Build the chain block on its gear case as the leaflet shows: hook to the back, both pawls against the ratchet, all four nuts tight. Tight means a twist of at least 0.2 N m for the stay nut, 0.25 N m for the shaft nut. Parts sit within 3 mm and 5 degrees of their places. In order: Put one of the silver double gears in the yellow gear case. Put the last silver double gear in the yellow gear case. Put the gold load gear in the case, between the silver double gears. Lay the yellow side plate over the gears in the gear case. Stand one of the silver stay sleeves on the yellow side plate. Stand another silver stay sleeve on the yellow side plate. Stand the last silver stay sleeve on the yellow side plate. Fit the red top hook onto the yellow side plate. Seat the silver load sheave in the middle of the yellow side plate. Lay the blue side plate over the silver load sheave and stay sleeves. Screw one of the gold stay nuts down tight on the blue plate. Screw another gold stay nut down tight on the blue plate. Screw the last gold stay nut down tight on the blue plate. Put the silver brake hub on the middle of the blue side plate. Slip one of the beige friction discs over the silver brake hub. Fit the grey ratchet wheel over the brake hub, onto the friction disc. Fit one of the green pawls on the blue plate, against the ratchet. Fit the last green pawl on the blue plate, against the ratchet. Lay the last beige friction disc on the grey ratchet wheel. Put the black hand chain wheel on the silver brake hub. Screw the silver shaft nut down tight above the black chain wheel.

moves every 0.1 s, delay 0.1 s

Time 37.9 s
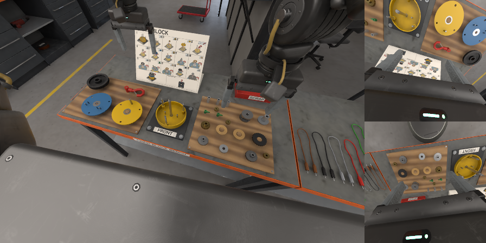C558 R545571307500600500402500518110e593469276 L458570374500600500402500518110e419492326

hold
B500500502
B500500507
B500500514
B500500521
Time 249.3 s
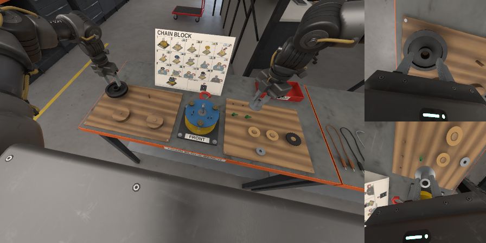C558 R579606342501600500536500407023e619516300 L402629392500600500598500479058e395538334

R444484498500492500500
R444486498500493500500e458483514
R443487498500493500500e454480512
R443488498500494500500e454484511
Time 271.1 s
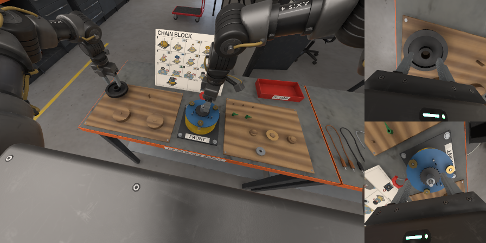C558 R534608342500600501466501406076e586514315 L402629392500600500598500479058e395538335

R546523509500495500460
R545529510500495500500e527516497
R542533509500495500500
R540534509500495499466
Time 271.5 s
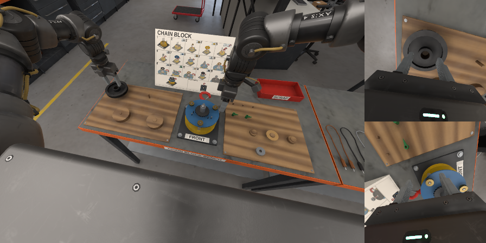C558 R549615345500600500472500404062e594519313 L402629392500600500598500479058e395538334

R538535508500496499500
R535533507500496500500
R529529505
R521521504
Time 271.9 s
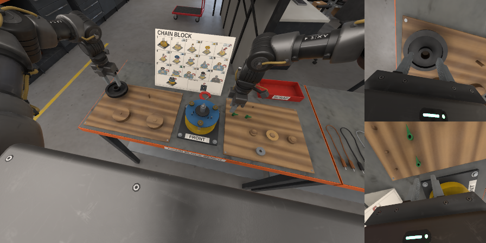C558 R565630349500600500479500402028e604530312 L402629392500600500598500479058e395538334

R512512503
R505505501
hold
hold
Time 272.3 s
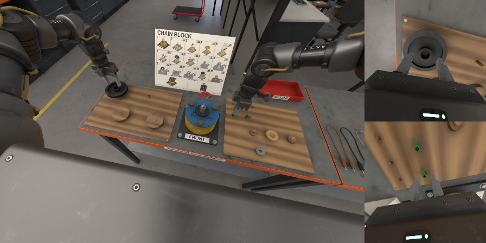C558 R570635350500600500479500402028e605532312 L402629392500600500598500479058e395538334

hold
R500507501500499500500
R499513501
R499516501
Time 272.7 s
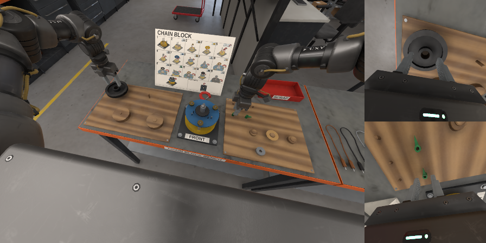C558 R570637351500600500480500402028e605534313 L402629392500600500598500479058e395538334

R500513500
R501508500
Re500500500
hold
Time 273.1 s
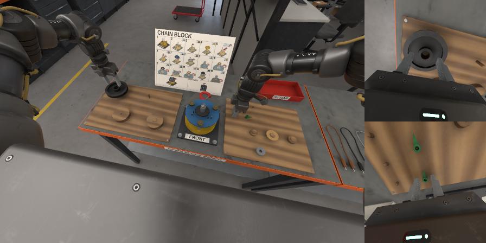C558 R570641351500600500480500402028e604536313 L402629392500600499598500479058e395538334

R499499500501500500472
hold
R500500500
hold
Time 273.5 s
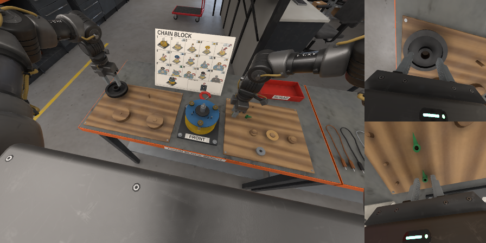C558 R570641351500600501480501402015e604536313 L402629392500600500598500479058e395537334

hold
hold
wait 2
R500489500
R499476499
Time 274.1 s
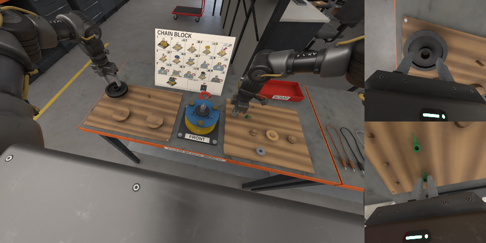C558 R570641351500600501480501402013e605536313 L402629392500600500598500479058e395537334

R492462498
R483455495499501500500e492468497
R471452493499502500500e485464498
R463454491500503500500
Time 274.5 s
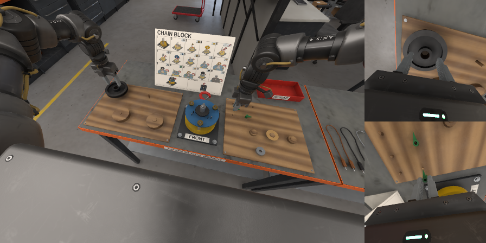C558 R564623349500600501478501402013e602523312 L402629392500600500598500479058e395537334

R457458489500504500500
R455461488499504500500
R453465488499504500500
R450468488500504500500
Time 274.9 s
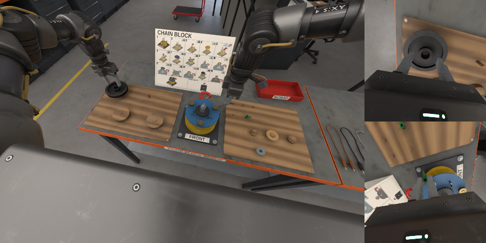C558 R546607345500600501473501404013e593513312 L402629392500600499598500479058e395537334

R447473487500504500500e462481502
R445478486500504500500
R445489486500504500500
R448502486499504500500
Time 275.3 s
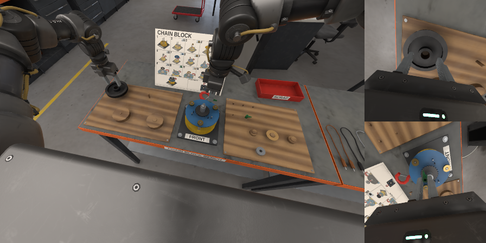C558 R528599340500600501468501405013e581508313 L402629392500600500598500479058e395537334

R460520490
R473532494500502501500
R486533497
R494526498
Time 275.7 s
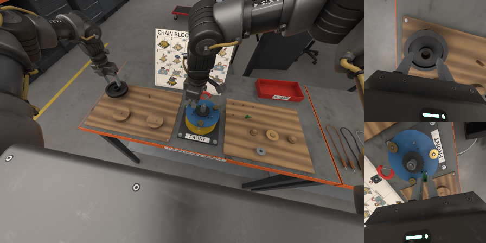C558 R513607336500600500465500406013e567513316 L402629392500600500598500479058e396537334

R499514499
R500505499
hold
hold
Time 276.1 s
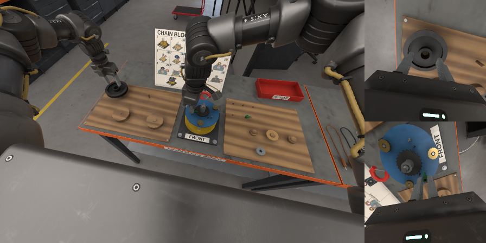C558 R512612336500600500465500406013e566519318 L402629392500600500598500479058e395537334

hold
R501504501
R500508501501501499500
R500510501e495504501
R500510500e497504501
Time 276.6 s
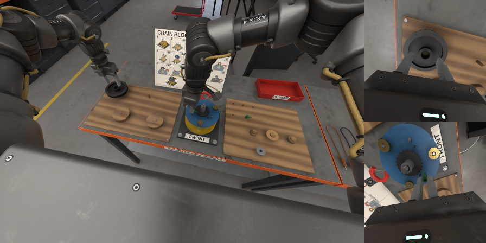C558 R512614336501600501464501407013e564520318 L402629392500600500598500479058e395537334

R500510500e499506502
R500511500e499507502
R500507500
hold
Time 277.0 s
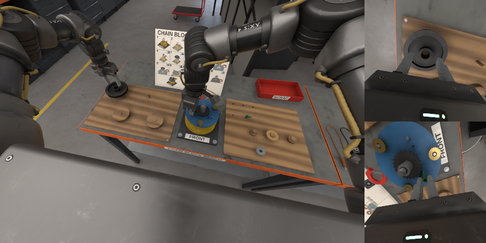C558 R512619336501600501464501407013e564522319 L402629392500600500598500479058e395538334

hold
hold
R501500500500500500510
R501500500500500500508
hold
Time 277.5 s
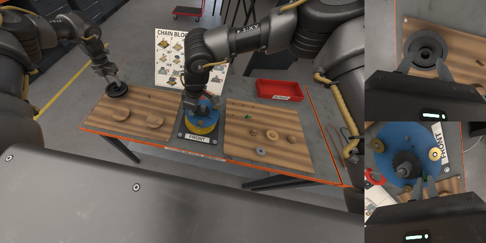C558 R512619336501600501464501407023e564522319 L402629392500600500598500479058e395537334

hold
R500494499
R500483499
R502470500500499500500
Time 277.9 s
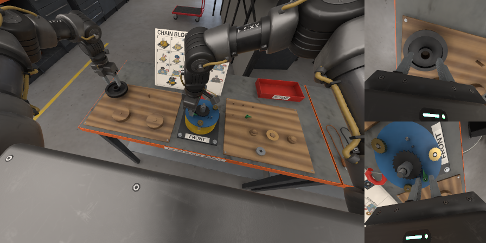C558 R512617336501600501464501407021e564522318 L402629392500600499598500479058e395537334

R507460501
R518460502500499500500
R533470504499498500500
R545486506499497500503e539486491
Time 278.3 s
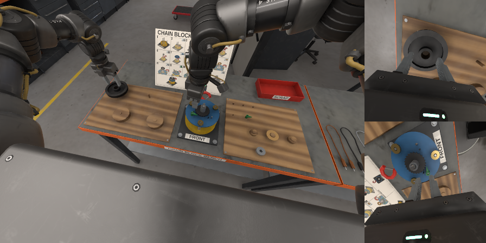C558 R516603337501600501465502406021e569512316 L402629392500600500598500479058e396537334

R553501507e544495492
R556512507500497500504e545505494
R555519507500496500500e544510494
R554523507500496500500e541514494
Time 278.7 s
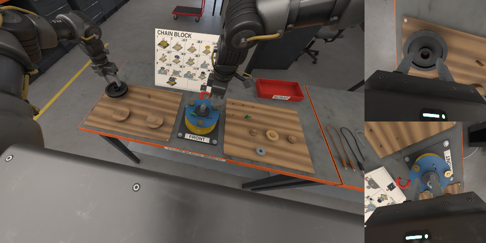C558 R537604340500600501469501405027e585510313 L402629392500600499598500479058e395537334

R553527507500496500500e538517494
R551529507500496500500e536518493
R551530507500496500500e532519493
R550531506500497500500e531520492
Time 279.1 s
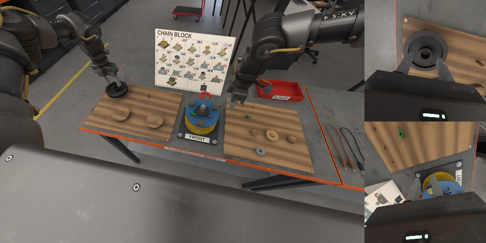C558 R560616343500600500475500403027e604518310 L402629392500600500598500479058e395538334

R549532506500497500500e528521492
R548533506e526522492
R545532506500498500500e522522493
R537527505e521525493
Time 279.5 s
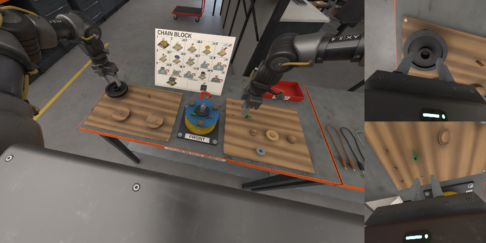C558 R579629346500600500479500402027e614527307 L402629392500600500598500479058e395537334

R528520503e515522495
R516512502e510514496
R507505501501499499500
hold
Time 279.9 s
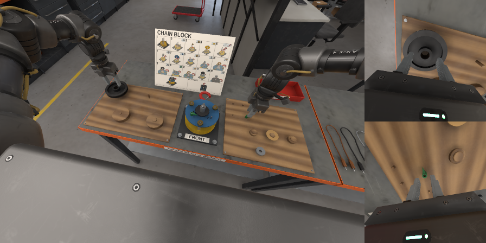C558 R587635347500600500479500402027e618533305 L402629392500600500598500479058e395537334

hold
hold
R500506500500501501500
R499512500499501501500
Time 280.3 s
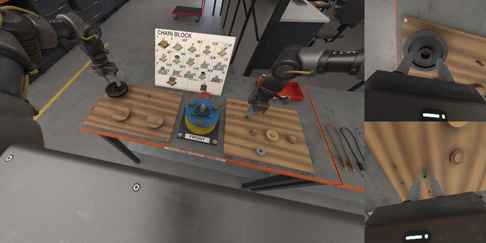C558 R587635347500600501480501402027e619533305 L402629392500600500598500479058e395537334

R499515500
R499513500
R500508500
hold
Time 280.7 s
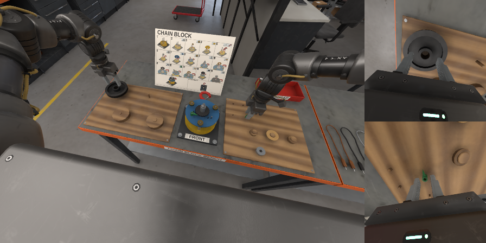C558 R587640347500600500479499402027e618537306 L402629392500600499598500479058e395537334

hold
R501500500500500500473
hold
R500500500
hold
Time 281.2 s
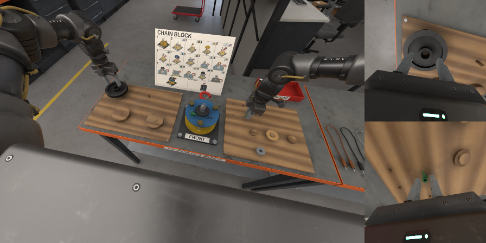C558 R587641347500600500479500402017e618537306 L402629392500600500598500479058e395537334

hold
hold
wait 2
R500488500
R499475500500498500500
